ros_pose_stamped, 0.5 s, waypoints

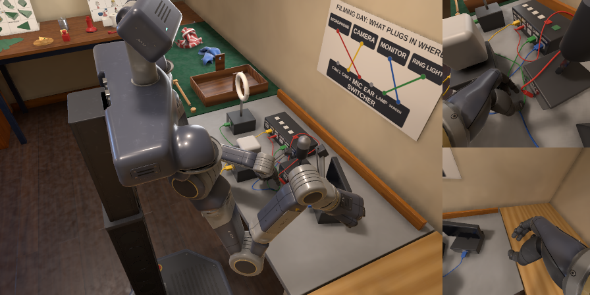R 443 -330 317, 24 35 -90, 82 -57 0, 29, tips 15 25 124, 23 69 126, 6 69 125, -10 40 66, -21 39 60. L 483 41 34, 42 -21 -88, -6 -98 20, 10, tips 15 -29 125, 16 -64 125, 6 -44 75, -10 -40 66, -21 -39 60. Base. Camera -36 -707 1011, 26 70 -67, 93 -36 -1
right_pose: {position: {x: 0.4430, y: -0.3304, z: 0.3175}, orientation: {x: -0.865, y: -0.451, z: -0.194, w: 0.103}}
right_gripper: {position: 0.0291}
right_thumb: {thumb_x: 0.0147, thumb_y: 0.0246, thumb_z: 0.1242}
right_index: {index_x: 0.0233, index_y: 0.0685, index_z: 0.1256}
right_middle: {middle_x: 0.0060, middle_y: 0.0688, middle_z: 0.1253}
right_ring: {ring_x: -0.0100, ring_y: 0.0405, ring_z: 0.0663}
right_little: {little_x: -0.0210, little_y: 0.0391, little_z: 0.0599}
left_pose: {position: {x: 0.4826, y: 0.0412, z: 0.0339}, orientation: {x: 0.970, y: -0.007, z: 0.218, w: 0.106}}
left_gripper: {position: 0.0097}
left_thumb: {thumb_x: 0.0149, thumb_y: -0.0293, thumb_z: 0.1245}
left_index: {index_x: 0.0156, index_y: -0.0641, index_z: 0.1252}
left_middle: {middle_x: 0.0061, middle_y: -0.0438, middle_z: 0.0746}
left_ring: {ring_x: -0.0099, ring_y: -0.0404, ring_z: 0.0659}
left_little: {little_x: -0.0213, little_y: -0.0394, little_z: 0.0595}
base: {forward: 0.0000, left: 0.0000, turn_left: 0.000}

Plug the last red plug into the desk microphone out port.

right_pose: {position: {x: 0.4428, y: -0.3303, z: 0.3176}, orientation: {x: -0.865, y: -0.452, z: -0.194, w: 0.103}}
right_thumb: {thumb_x: 0.0139, thumb_y: 0.0245, thumb_z: 0.1239}
right_little: {little_x: -0.0206, little_y: 0.0391, little_z: 0.0601}
left_pose: {position: {x: 0.5020, y: 0.0412, z: 0.0314}, orientation: {x: 0.970, y: -0.007, z: 0.218, w: 0.106}}
left_gripper: {position: 0.0096}
left_thumb: {thumb_x: 0.0150, thumb_y: -0.0289, thumb_z: 0.1240}
left_index: {index_x: 0.0149, index_y: -0.0644, index_z: 0.1251}
left_middle: {middle_x: 0.0060, middle_y: -0.0436, middle_z: 0.0737}
left_ring: {ring_x: -0.0098, ring_y: -0.0403, ring_z: 0.0655}
left_little: {little_x: -0.0214, little_y: -0.0394, little_z: 0.0593}
base: {forward: 0.0000, left: -0.0001, turn_left: 0.000}
